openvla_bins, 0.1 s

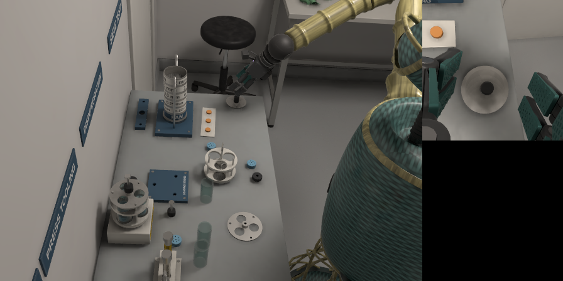R 105 -210 1671, -56 45 69, 37 -62 70, 76. Camera 1868, 7 -73 -68

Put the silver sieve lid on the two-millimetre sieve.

126 134 135 128 128 128 173
